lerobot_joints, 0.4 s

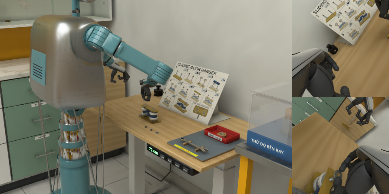R joints 59 38 -81 98 71 -45 -20, 432 -71 95, 0 0 -100, 25 97 0, 7, tips 18 31 107, 19 62 108, 6 44 63. L joints 55 59 -78 125 28 -59 57, 428 194 141, 0 0 -100, -94 34 0, 27, tips 16 -18 106, 17 -76 107, 6 -44 74. Torso joints 323. Base. Camera -743 -1645 749, 57 76 -31, 80 -60 0
{"right_j1.pos": 59.2, "right_j2.pos": 37.6, "right_j3.pos": -80.9, "right_j4.pos": 98.5, "right_j5.pos": 71.0, "right_j6.pos": -45.1, "right_j7.pos": -20.4, "right_grip.pos": 7, "right_thumb_x.pos": 18.0, "right_thumb_y.pos": 31.0, "right_thumb_z.pos": 106.6, "right_index_x.pos": 18.7, "right_index_y.pos": 61.7, "right_index_z.pos": 107.9, "right_middle_x.pos": 6.3, "right_middle_y.pos": 44.4, "right_middle_z.pos": 63.3, "left_j1.pos": 54.9, "left_j2.pos": 58.9, "left_j3.pos": -78.0, "left_j4.pos": 124.9, "left_j5.pos": 28.4, "left_j6.pos": -58.6, "left_j7.pos": 56.6, "left_grip.pos": 28, "left_thumb_x.pos": 16.5, "left_thumb_y.pos": -18.0, "left_thumb_z.pos": 106.2, "left_index_x.pos": 16.5, "left_index_y.pos": -76.3, "left_index_z.pos": 107.5, "left_middle_x.pos": 6.4, "left_middle_y.pos": -43.6, "left_middle_z.pos": 74.0, "t1.pos": 323.3, "forward.pos": 0.0, "left.pos": 0.0, "turn_left.pos": 0.0}

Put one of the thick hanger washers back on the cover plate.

{"right_j1.pos": 58.3, "right_j2.pos": 37.1, "right_j3.pos": -80.9, "right_j4.pos": 96.8, "right_j5.pos": 71.4, "right_j6.pos": -43.9, "right_j7.pos": -21.9, "right_grip.pos": 0, "right_thumb_x.pos": 18.0, "right_thumb_y.pos": 34.8, "right_thumb_z.pos": 104.4, "right_index_x.pos": 19.4, "right_index_y.pos": 56.8, "right_index_z.pos": 105.5, "right_middle_x.pos": 6.3, "right_middle_y.pos": 44.5, "right_middle_z.pos": 63.3, "left_j1.pos": 54.9, "left_j2.pos": 58.9, "left_j3.pos": -77.9, "left_j4.pos": 124.9, "left_j5.pos": 28.5, "left_j6.pos": -58.5, "left_j7.pos": 56.6, "left_grip.pos": 28, "left_thumb_x.pos": 16.4, "left_thumb_y.pos": -18.0, "left_thumb_z.pos": 106.0, "left_index_x.pos": 16.2, "left_index_y.pos": -77.0, "left_index_z.pos": 107.6, "left_middle_x.pos": 6.4, "left_middle_y.pos": -43.7, "left_middle_z.pos": 73.7, "t1.pos": 323.3, "forward.pos": 0.0, "left.pos": 0.0, "turn_left.pos": 0.0}
